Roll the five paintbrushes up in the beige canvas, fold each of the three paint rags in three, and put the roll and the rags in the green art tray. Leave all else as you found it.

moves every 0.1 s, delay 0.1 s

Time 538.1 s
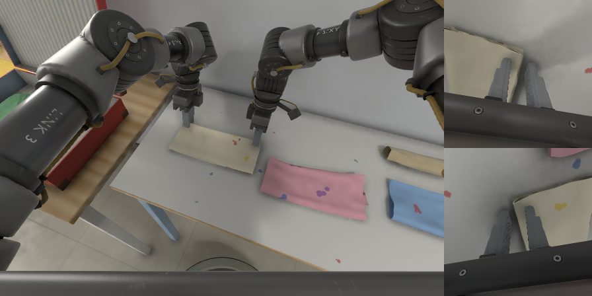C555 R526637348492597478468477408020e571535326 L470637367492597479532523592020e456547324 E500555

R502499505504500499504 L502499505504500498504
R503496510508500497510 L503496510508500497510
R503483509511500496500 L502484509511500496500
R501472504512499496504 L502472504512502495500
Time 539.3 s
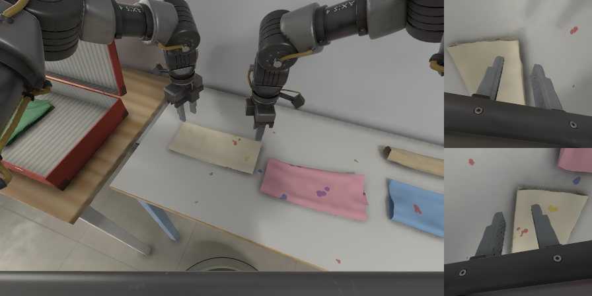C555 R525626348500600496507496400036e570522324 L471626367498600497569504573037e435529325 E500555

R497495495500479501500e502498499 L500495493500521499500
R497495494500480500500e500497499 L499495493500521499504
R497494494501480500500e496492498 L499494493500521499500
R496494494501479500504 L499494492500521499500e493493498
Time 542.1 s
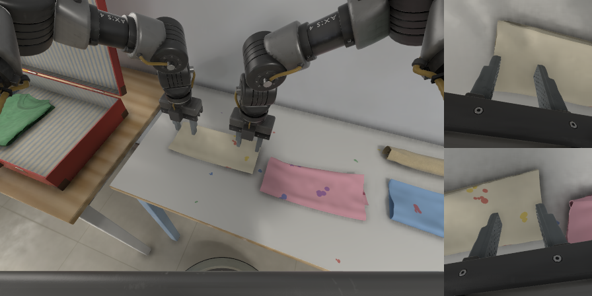C555 R518633339500600499594499467047e565525325 L469633356500600500594500467045e427530325 E500555

R500511500 L500512499
R501509500 L500509500
hold
hold
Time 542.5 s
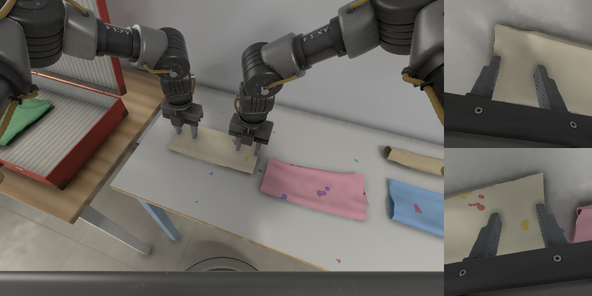C555 R518637340500600499594499467047e564529326 L470638356500600500594500467045e427535326 E500555

hold
hold
hold
R500501500 L500501500
L500502500
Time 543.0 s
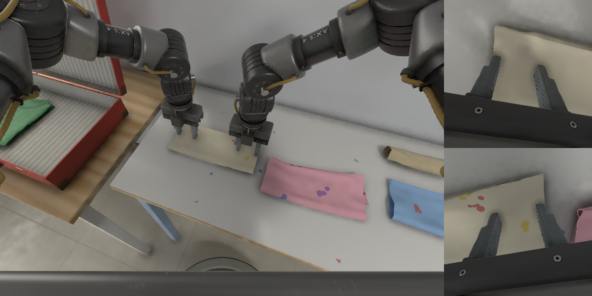C555 R518638340500600499594499467047e564529326 L470638356500600500594500467045e427535326 E500555

R500502499 L500503499
L500503500
R500502499 L500503500
R500502500500500500497 L500503500
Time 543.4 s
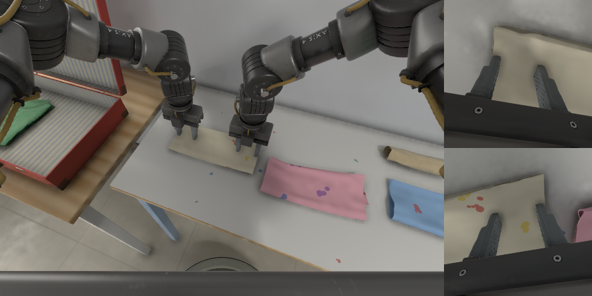C555 R518638340500600499594499467047e564529326 L470639356500600500594500467045e427535326 E500555

R500503501
hold
R500502500500500500496 L500503500500500499496
hold
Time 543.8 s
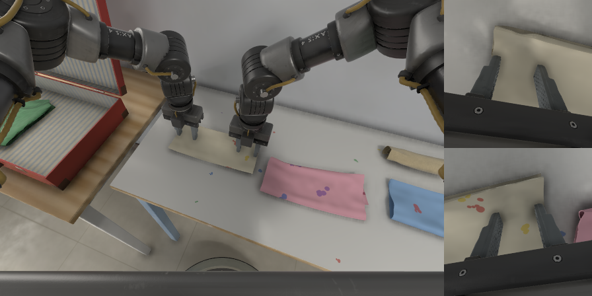C555 R518639340501600499594499467040e564530326 L470639356500600500594500467045e427535326 E500555

R499502500
hold
hold
R500503500
hold
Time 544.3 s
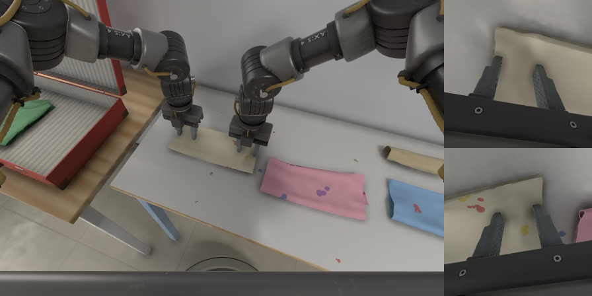C555 R518639340501600499594499467040e563530326 L470639356500600501594500467041e427535326 E500555

R500502500
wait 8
R500503500
hold
hold
R500502500
hold
hold
hold
R500503500
hold
hold
R500502500
hold
L500504499
hold
R500503500 L500503500
hold
hold
R500502500
hold
hold
R500503500
hold
hold
hold
R500502500
hold
hold
R499503500
hold
hold
R500502500
hold
hold
R500503500
R500503500500500500496 L500504499500500500496
hold
L500503500
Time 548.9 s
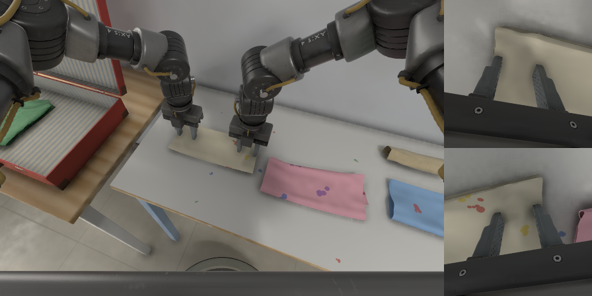C555 R518639340501600500594499467040e563530326 L470639356500600501594501467041e427535326 E500555

L500503500499500500497
hold
hold
R499502500500500501496 L501504500500500499496
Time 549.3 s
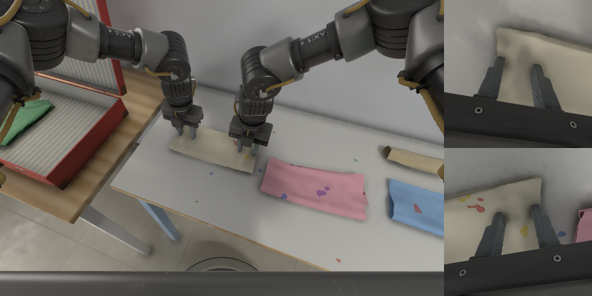C555 R518639340501600500594499467036e563530326 L469639356499600501594501467035e428535326 E500555

hold
L501503500
R500503501
hold
hold
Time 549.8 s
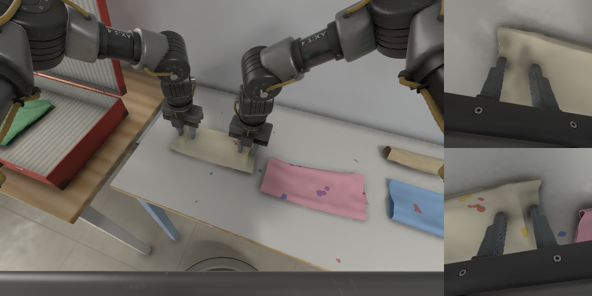C555 R518639340501600500594499467032e564530326 L470639356500600501595501467031e427535326 E500555

hold
R500502500
L500504500
hold
R500503500
L500503500
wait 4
L501504500
R500502501
L500503500
R500503500
hold
hold
hold
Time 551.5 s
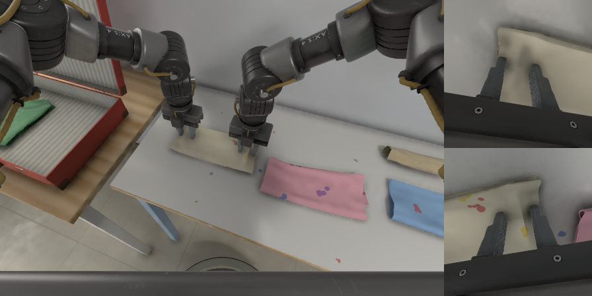C555 R518639340501600500594499467032e564530326 L469639356500600501594500467031e427535326 E500555

hold
hold
R500502500
hold
hold
R500503501
hold
hold
R500502500
L501504500
R500503500
hold
L500503500
hold
hold
hold
R500502501
hold
hold
R500503500
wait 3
R500502500
L501504500
hold
L500503500
R500503501500500500496 L500503500499501500496
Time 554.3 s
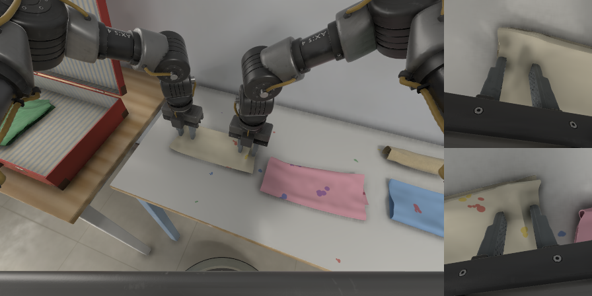C555 R518639340501600500594499467032e564530326 L470639356500600501595501467031e427535326 E500555

hold
hold
R500502500500500500497
hold
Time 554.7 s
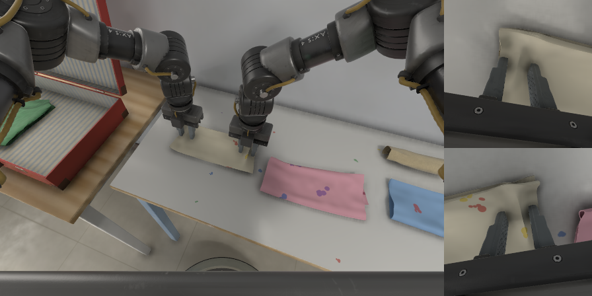C555 R518639340501600500594499467026e564530326 L469639356499600500594501467028e428535326 E500555

R500503500
hold
L501504500
R500502500
hold
L500503500
R500503500
hold
hold
hold
R500502500
L501504500
hold
R500503500
L500503500
hold
hold
R500502500
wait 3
R500503500
hold
L501504500
R500502500
hold
L500503500
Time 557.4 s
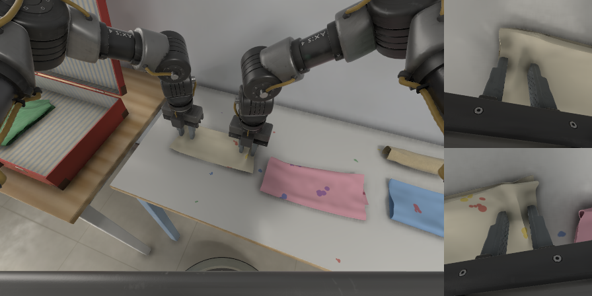C555 R518639340501600500594499467026e564530326 L470639356499600500594501467028e428535326 E500555

R500503500
hold
hold
hold
R500502500 L501504500
hold
hold
R500503500 L500503500
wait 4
R500502500 L501504500
hold
hold
R500503500 L500503500
hold
hold
R500502500499500501496 L501504500500500499496
hold
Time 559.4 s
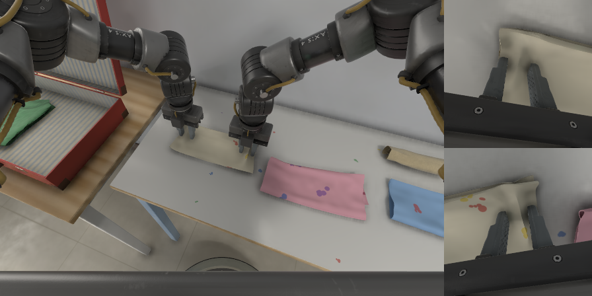C555 R518639340501600500594499467026e564530326 L469639356499600500594501467028e427535326 E500555

R500503500
L500503499499500500497
hold
hold
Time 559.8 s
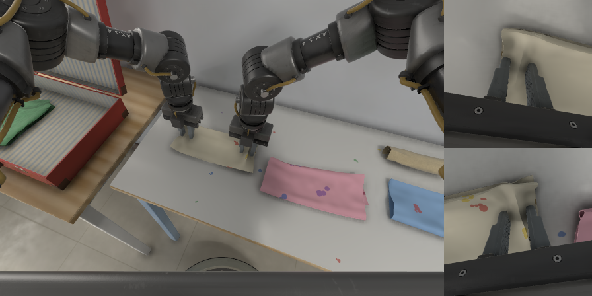C555 R518639340500600500594500467023e564530326 L470639356500600500594500467021e427535326 E500555

R500502500500500500496 L500504500500500499496
hold
R500503500
R500503500500500500497
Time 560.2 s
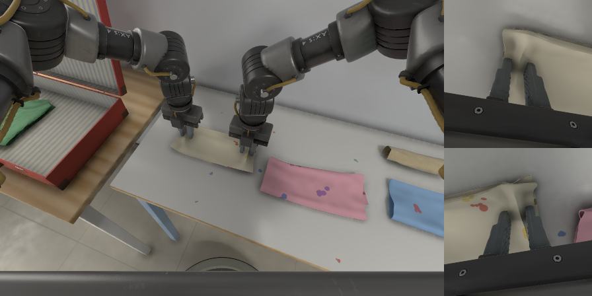C555 R518639340500600500594500467019e564530326 L470639356500600501594500467018e427536326 E500555

L500503500
R501503500
R501503500499500499496 L500504500499500500496
hold
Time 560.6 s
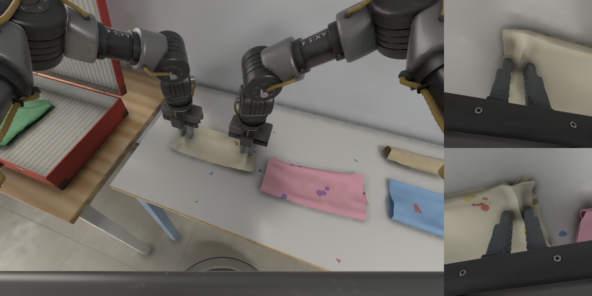C555 R518639340500600500594500467017e564530326 L470639356500600501594500467018e427535326 E500555

L500503500
hold
L499504500500500500497
hold
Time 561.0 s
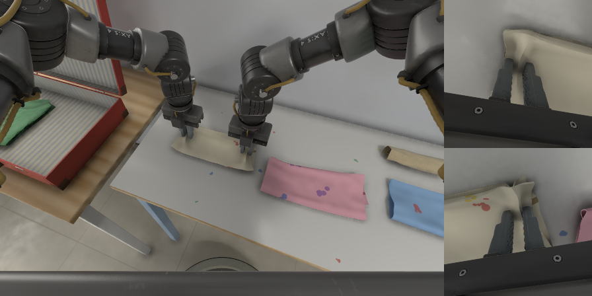C555 R518639340500600500594500467014e564530326 L470639356500600500594500467012e427536326 E500555

R502502500500500500496 L499503500500500500497
R502503500
L499504501
R502503500499500499497
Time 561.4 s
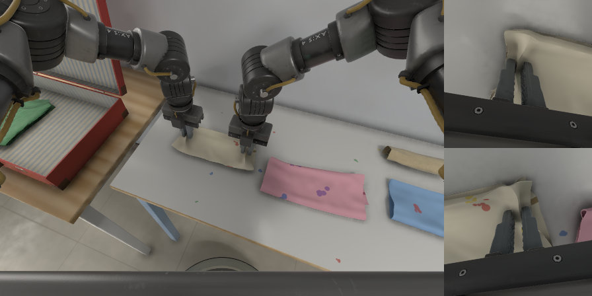C555 R518639340500600500594500467011e564530326 L470639356501600500594500466010e427536326 E500555

hold
R500501501500500500500 L500501501
hold
hold
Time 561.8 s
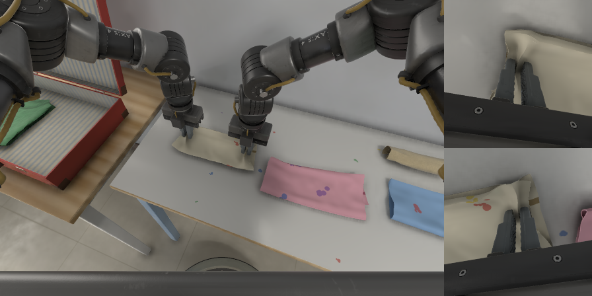C555 R518638340500600500594500467007e564530326 L470638356500600500594500466009e427535326 E500555

hold
R500501500500500500505
R500501500500500500497 L500501500500500500497
hold
R501501500500500500497
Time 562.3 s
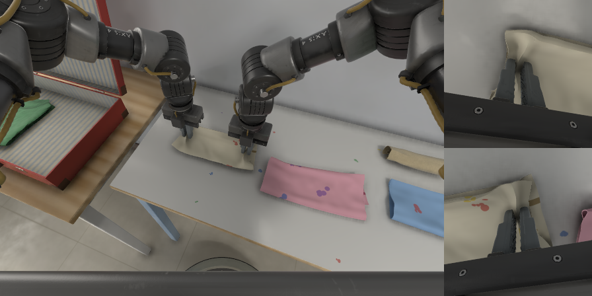C555 R518638340500600500594500467012e564530326 L470638356500600500594500466006e427535326 E500555

R501500500500500500497 L500501500500500500497
hold
R500500500500500500497
hold
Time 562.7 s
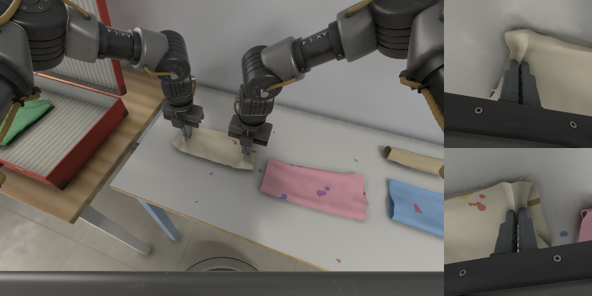C555 R517638340499600501594501467004e564530326 L470639356501600500594500466002e427535326 E500555

hold
R501501500 L499501501500500500505
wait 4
L499502500
R501501500
R501502500
R501502500499500499510 L499502501500500500510
R502502500499500499504 L498501501500500500505
R503502499500500500507 L497501501500500500508
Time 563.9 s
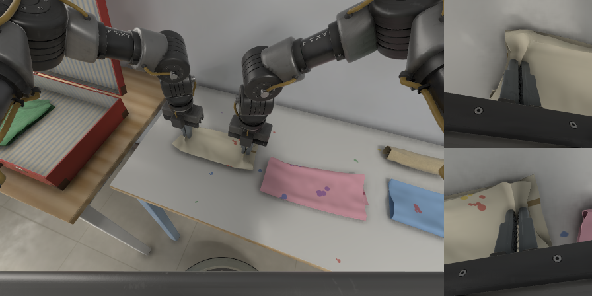C555 R517639340500600500595500467004e564530326 L470639356501600500594499466002e427536326 E500555

R504502499500500500500 L496502502
R504501498500500500506 L497502502500500500511
R504502499 L496502502
R503502499500500500506 L496502501500500500506
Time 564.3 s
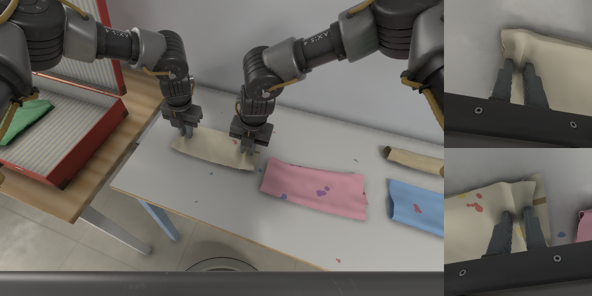C555 R519639340500600500595500467017e565530326 L469639357501600500594499466015e426536326 E500555

R503502499 L496502501
R504502499500500500506 L496502502500500500506
R504502499 L496502502
R503502499 L496502502
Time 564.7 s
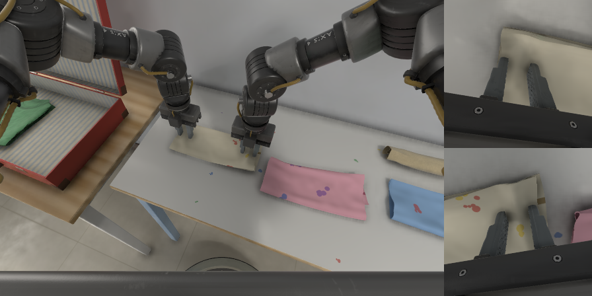C555 R520639339499600500595501467029e567530326 L468639357501600500594499466027e425536326 E500555

R502501499
hold
hold
R501502500
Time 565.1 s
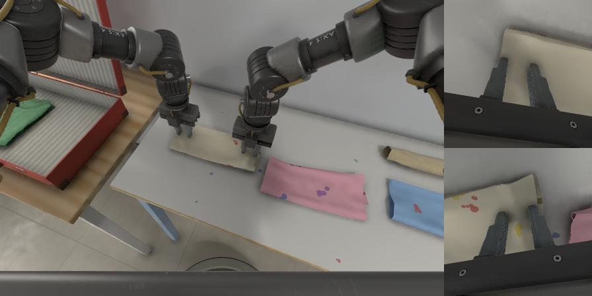C555 R520639339500600501595501467029e567530326 L467639357501600500594499466027e425536326 E500555

hold
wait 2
R501502500499500500503
R502502499499500500507
R503502499
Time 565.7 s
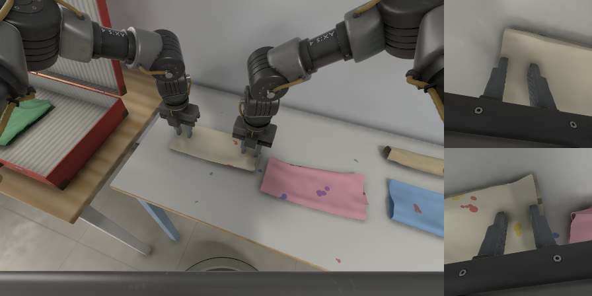C555 R521639339499600500595501467036e567530326 L467639357501600500594499466027e425536326 E500555

R503501499
hold
hold
hold
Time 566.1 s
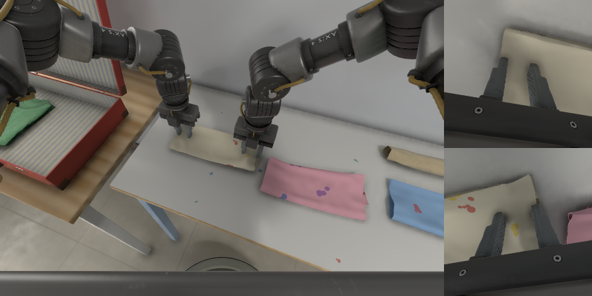C555 R521639339499600500595501467036e568530326 L467639357501600500594499466027e425536326 E500555

R501495500 L499496500
R501489500 L499490500
R500484501 L500485500
R499484499500502500503 L500484499500499500503
R498489498501508500500 L500489497500492500500
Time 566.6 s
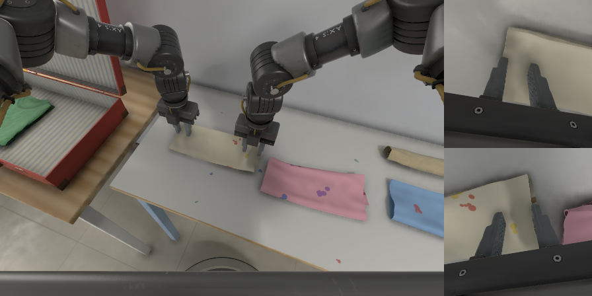C555 R522635338500600500595500467036e569527325 L467636357501600500594499466027e424533325 E500555

R497496497501515500500 L500495496500484500505
R497500497500520500500 L500500495500479500500
R496501496500521500500 L500501495500479500500
R497500496501521500500 L501501495500479499500
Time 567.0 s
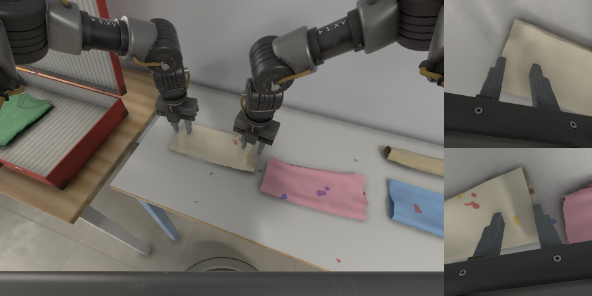C555 R521633337499600500586501449039e570527325 L467633356501600501599499487032e422533325 E500555

R497500495501521500504e499503501 L501500494500479499505
R497500496501521501500e499501500 L500500494500479499500
R497501496500521501506 L500500494500479499503
R497501496500520500500 L500501495500479500500
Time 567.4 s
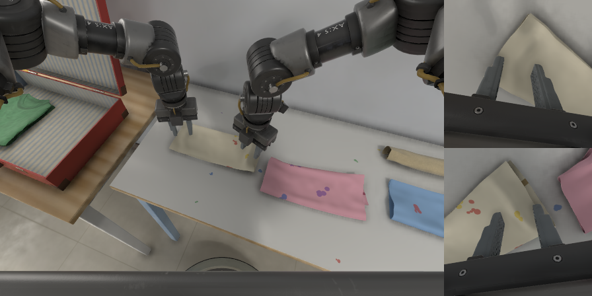C555 R519633336499600502570502429043e569528325 L467633354502600501599498512037e420535325 E500555

R497500496500521500500 L500500495500479500500
R497501496501521500500 L500501494500479500500
R497501496501521500504 L499501494500479499505e494501499
R497500496501520500500 L500501495501479499500e497503500
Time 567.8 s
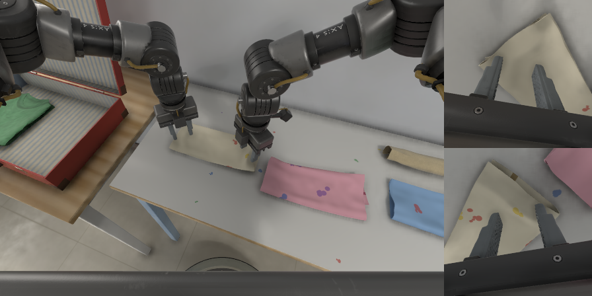C555 R518633334500600503544502410049e569530326 L467633351502600502590498543045e417536325 E500555

R496500496500520501500 L500500495500479499503e497504500
R496500496500521501500 L501500494500479499500e497506500
R497501496500521500503 L500501494500479499500e495504499
R497500496501521500500 L500500494500479500500
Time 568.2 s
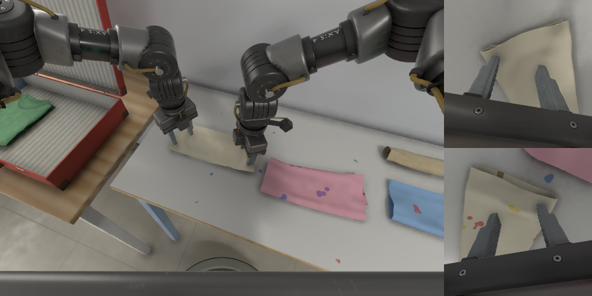C555 R517633333500600503517503402052e569532326 L467633349502600503574496567048e415538324 E500555

R497500495501520500500 L499500494500479500505
R497500495501521500500 L500500495500478500500
R497501496501520500504 L500501494500479499500
R497501496500520501500 L500500495500479499500
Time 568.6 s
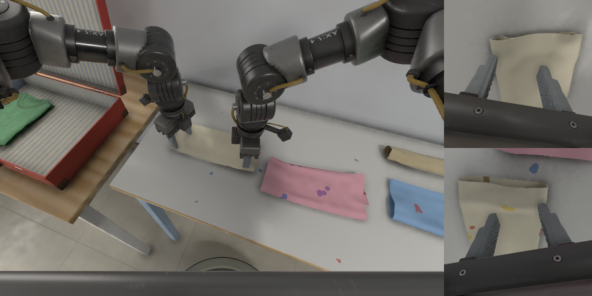C555 R516633331501600504489504401056e567533326 L467633347502600504552496585053e414539324 E500555

R498501496500519501500e497501500 L500500495500480499500
R499500497500513500500e497498500 L500500497500487500500
R499499499501506500500 L500500498500495500503
hold
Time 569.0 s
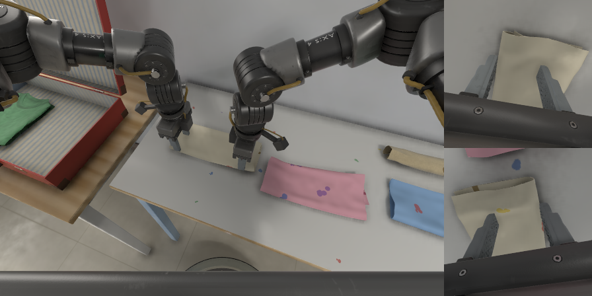C555 R515633330501600504468505405056e567533326 L467633346502600504532495595053e413541324 E500555

R500500500500500500500 L500500500500500500500
hold
hold
hold
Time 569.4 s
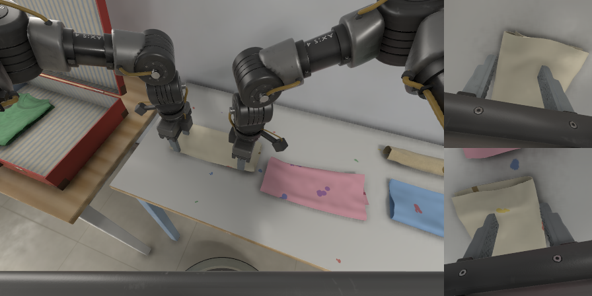C555 R515633330501600505468505405056e567533326 L467633346502600504532495595056e413541324 E500555

R499502499 L500502499
R499505498 L499505498
R498506497 L499507497
R498506497 L499506498
R499506497 L499506499
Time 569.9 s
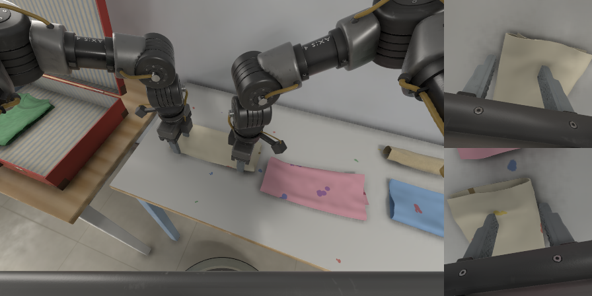C555 R514635329501600505468505405056e566535326 L467635345502600504532495595056e413542324 E500555

R500507498 L499507500
R500508499 L500508500
R500508500 L500507500
hold
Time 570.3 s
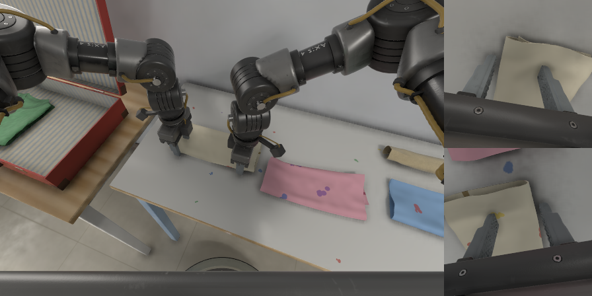C555 R514638328501600505468505405056e566537327 L467638345502600504532496595056e413544324 E500555

L500502499
hold
hold
hold
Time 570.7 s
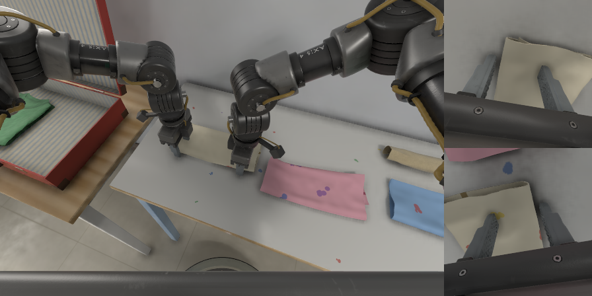C555 R514639329501600505468505405056e565538327 L467639345502600504532495595056e413545324 E500555

hold
R500501500
L500501500
L500502500
R500500501500500500495 L501502501500500500495
R501501502 L501502502
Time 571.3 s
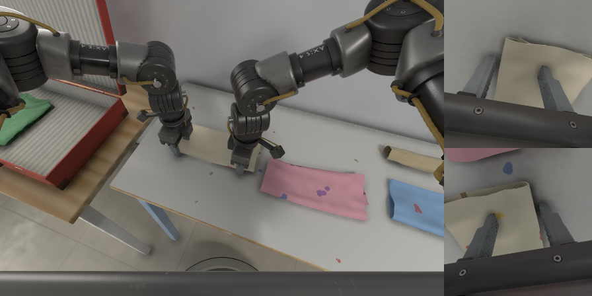C555 R514639329501600505468505405056e565538327 L467639345502600504532495595052e413545325 E500555

R501501503501500500500 L501501504501500500495
R501501503501500500495 L501501504
R501501504 L501502504501500499495
R501501504501500500495 L502502504501500499500
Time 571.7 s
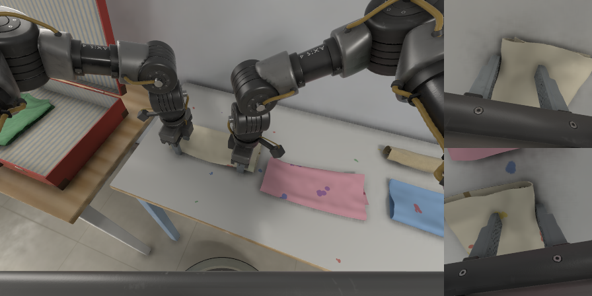C555 R515639330501600505468506405046e566538327 L467639346502600505532495595042e413545325 E500555

R502501505 L502501504501500499495
R502501504501500499495 L502501505
R502501505 L502501505501500500495
R502501505501500499495 L502501505
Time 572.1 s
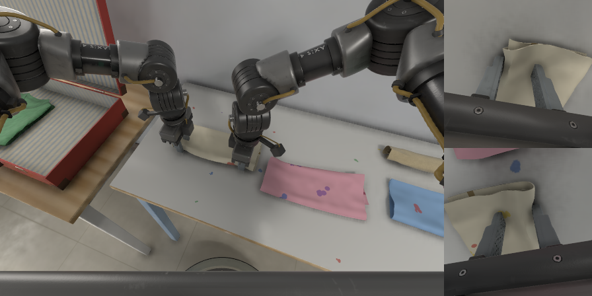C555 R515639331502600506468507405036e566538327 L467639347502600506532493595033e414545325 E500555

R502501505 L501501504501500500495
R501501504501500500495 L501501504501500499500
R501501504 L501501504501500499495
R501501504501500500495 L501501504
